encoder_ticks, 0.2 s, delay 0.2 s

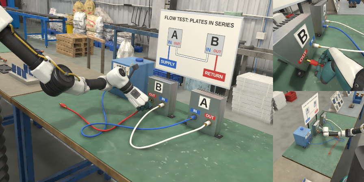R joints 15 39 59 -4 -61 134, 443 -687 850, 59 -21 -78, -52 -84 -18, 0, tips 17 35 106, 19 55 108, 6 45 62, -10 43 56, -22 42 51. Torso joints 399. Base. Camera -756 -823 1347, 93 15 -33, 18 -98 7
2224,2488,2718,2004,1359,3569,0,17,35,106,19,55,108,6,45,62,-10,43,56,-22,42,51,399,0,0,2048

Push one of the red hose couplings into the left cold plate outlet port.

2262,2478,2665,1989,1383,3555,0,18,41,104,20,49,105,6,45,62,-10,43,56,-21,41,51,399,0,0,2048
